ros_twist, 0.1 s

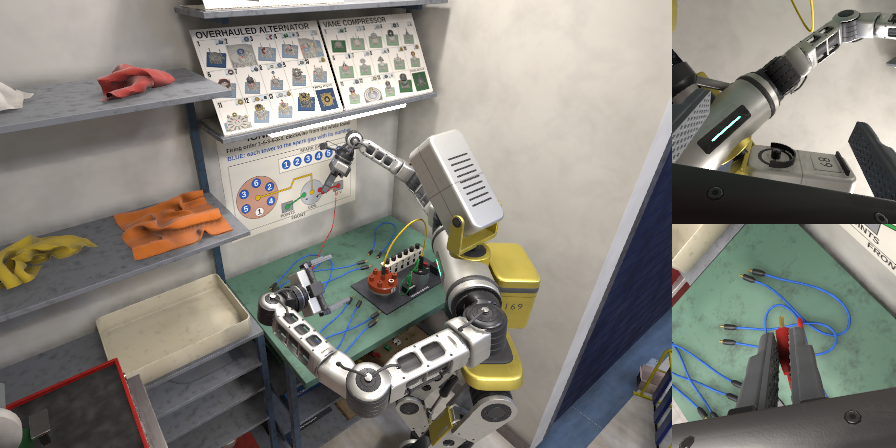R 452 -491 349, 50 22 -84, 15 -97 -17, 10. L 388 38 344, -69 -71 -13, 41 -53 74, 110. Base. Camera 342 911 1043, 4 -86 -52, -100 -5 -1

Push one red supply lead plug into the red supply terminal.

right_twist: {linear: {x: -0.212, y: -0.160, z: -0.014}, angular: {x: 0.16, y: 0.26, z: -0.09}}
right_gripper: {position: 0.000}
left_twist: {linear: {x: 0.000, y: 0.000, z: 0.000}, angular: {x: 0.00, y: 0.00, z: 0.00}}
left_gripper: {position: 0.110}
cmd_vel: {linear: {x: 0.000, y: 0.000}, angular: {z: 0.00}}
